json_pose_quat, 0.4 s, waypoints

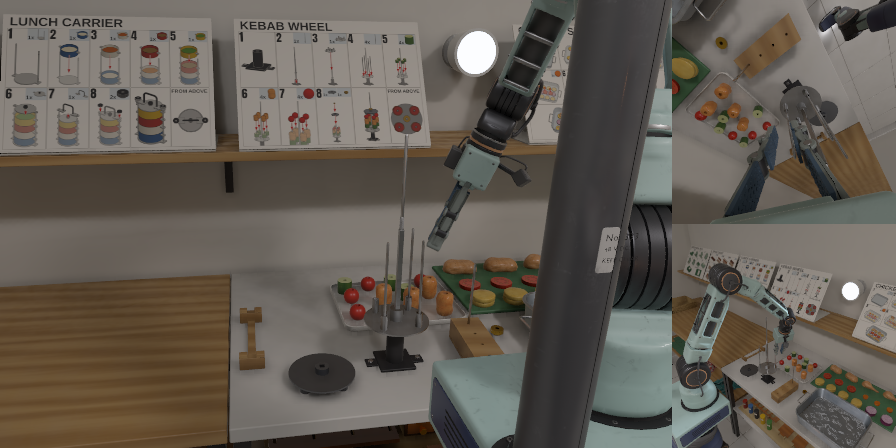R 510 1 252, 16 33 -93, -91 41 0, 24. Base. Camera -401 375 603, 93 -18 -32, -19 -98 1
{"arm": {"position": [0.510, 0.001, 0.252], "rotation": [0.158, -0.533, 0.825, 0.099], "gripper": 0.024}, "base": [0.000, 0.000, 0.000]}

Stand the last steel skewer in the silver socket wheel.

{"arm": {"position": [0.530, -0.088, 0.226], "rotation": [0.164, -0.523, 0.830, 0.105]}}
